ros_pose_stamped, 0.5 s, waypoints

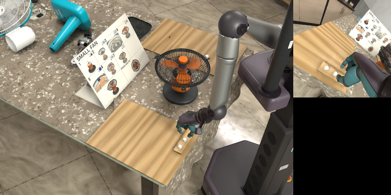R 37 449 75, 0 0 -100, 78 63 0, 13, tips 15 27 124, 15 67 126, 7 43 74, -10 40 66, -22 39 59. Base. Camera -839 946 1391, 64 -23 -74, -35 -94 -1
pose: {position: {x: 0.0375, y: 0.4490, z: 0.0751}, orientation: {x: 0.430, y: 0.903, z: 0.002, w: 0.002}}
gripper: {position: 0.0127}
thumb: {thumb_x: 0.0154, thumb_y: 0.0272, thumb_z: 0.1241}
index: {index_x: 0.0152, index_y: 0.0667, index_z: 0.1256}
middle: {middle_x: 0.0066, middle_y: 0.0432, middle_z: 0.0742}
ring: {ring_x: -0.0102, ring_y: 0.0401, ring_z: 0.0661}
little: {little_x: -0.0216, little_y: 0.0389, little_z: 0.0595}
base: {forward: 0.0000, left: 0.0000, turn_left: 0.000}

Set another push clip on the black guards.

pose: {position: {x: 0.0377, y: 0.4479, z: 0.0342}, orientation: {x: 0.430, y: 0.903, z: 0.000, w: -0.002}}
thumb: {thumb_x: 0.0155, thumb_y: 0.0268, thumb_z: 0.1241}
index: {index_x: 0.0154, index_y: 0.0673, index_z: 0.1249}
middle: {middle_x: 0.0066, middle_y: 0.0433, middle_z: 0.0744}
ring: {ring_x: -0.0103, ring_y: 0.0400, ring_z: 0.0660}
little: {little_x: -0.0214, little_y: 0.0388, little_z: 0.0595}
